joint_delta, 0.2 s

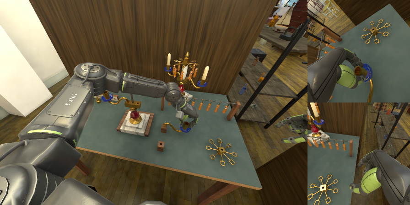R joints 60 72 -51 101 90 -55 34, 520 -303 201, 0 50 -87, 100 0 0, 34, tips 15 13 124, 16 80 126, 6 43 74, -10 40 66, -21 39 59. L joints 94 30 -109 93 94 -40 -3, 505 32 86, -2 6 -100, -43 90 6, 21, tips 16 -29 124, 24 -64 125, 6 -66 125, -10 -41 57, -22 -41 52. Torso joints 348. Base. Head 24 42. Camera 100 32 573, 68 30 -67, 41 -91 0

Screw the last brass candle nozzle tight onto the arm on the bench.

R500500499500500500500499t500500500i500500500m500500500r500500500l500500500 L500499501498500499500485t499493498i499504499m500505499r500499499l500500500 B500500500
